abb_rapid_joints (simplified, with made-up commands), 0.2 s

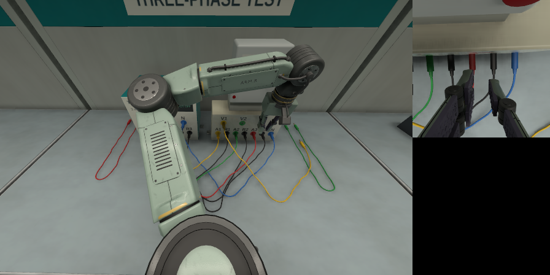R joints -28 110 73 110 -103 -97 -82, 639 -229 131, 21 -1 -98, -6 -100 0, 19. Torso joints 596. Base. Head 0 46. Camera 237 0 487, 70 0 -72, 0 -100 0
MoveAbsJ [-27.6,109.9,73.2,110.1,-102.6,-96.8,-82.2], v10, fine, tool0;
g_MoveTo 19.2;
Set_torso [596.2];
Set_base [0.0,0.0,0.0];
Set_head [-0.1,45.8];

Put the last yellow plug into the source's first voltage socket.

MoveAbsJ [-19.6,110.5,76.7,105.9,-101.4,-95.4,-84.7], v300, fine, tool0;
